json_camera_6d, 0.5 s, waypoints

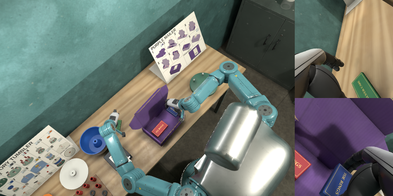R 156 73 1244, 12 45 88, -75 -54 38, 70, tips 16 4 125, 21 89 126, 4 89 125. L -198 153 1290, -9 41 91, -10 90 -41, 96, tips 15 12 123, 21 -106 124, 4 -106 125. Base. Camera 2067, -11 -45 -89
{"right": {"position": [0.156, 0.073, 1.244], "rotation": [-0.652, 0.707, -0.273, -0.749, -0.545, 0.378], "gripper": 0.070, "thumb": [0.016, 0.004, 0.125], "index": [0.021, 0.089, 0.126], "middle": [0.004, 0.089, 0.125]}, "left": {"position": [-0.198, 0.153, 1.290], "rotation": [0.991, 0.126, 0.039, -0.098, 0.905, -0.415], "gripper": 0.096, "thumb": [0.015, 0.012, 0.123], "index": [0.021, -0.106, 0.124], "middle": [0.004, -0.106, 0.125]}, "base": [0.000, 0.000, 0.000]}

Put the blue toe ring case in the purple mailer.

{"right": {"position": [0.132, 0.090, 1.239], "rotation": [-0.652, 0.707, -0.275, -0.750, -0.545, 0.375], "gripper": 0.055, "thumb": [0.016, 0.015, 0.125], "index": [0.021, 0.083, 0.126], "middle": [0.004, 0.084, 0.124]}, "left": {"position": [-0.198, 0.153, 1.289], "rotation": [0.991, 0.126, 0.039, -0.098, 0.905, -0.415], "gripper": 0.096, "thumb": [0.015, 0.012, 0.123], "index": [0.021, -0.105, 0.125], "middle": [0.004, -0.106, 0.125]}, "base": [0.000, 0.000, 0.000]}
